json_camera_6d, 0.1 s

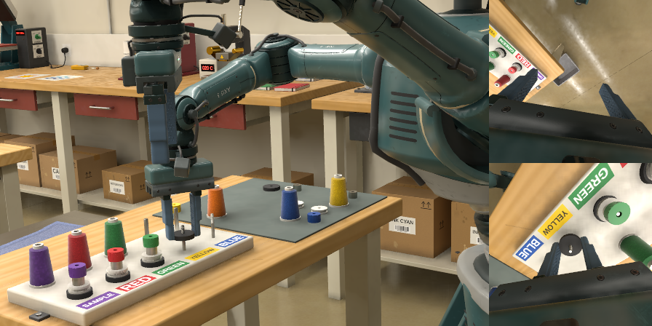R -108 118 1419, 5 97 22, -93 13 -36, 36. L -101 -24 1033, 5 97 22, 0 22 -98, 110. Base. Camera 479, -5 -97 -22
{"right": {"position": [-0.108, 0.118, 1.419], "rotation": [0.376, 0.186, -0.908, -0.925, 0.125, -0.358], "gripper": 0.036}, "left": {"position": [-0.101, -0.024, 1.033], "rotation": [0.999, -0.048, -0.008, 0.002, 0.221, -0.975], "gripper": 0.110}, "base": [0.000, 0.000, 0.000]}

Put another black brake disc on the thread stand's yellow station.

{"right": {"position": [-0.106, 0.136, 1.422], "rotation": [0.377, 0.186, -0.907, -0.925, 0.125, -0.359], "gripper": 0.026}, "left": {"position": [-0.101, -0.024, 1.033], "rotation": [0.999, -0.049, -0.009, 0.002, 0.221, -0.975], "gripper": 0.110}, "base": [0.000, 0.000, 0.000]}
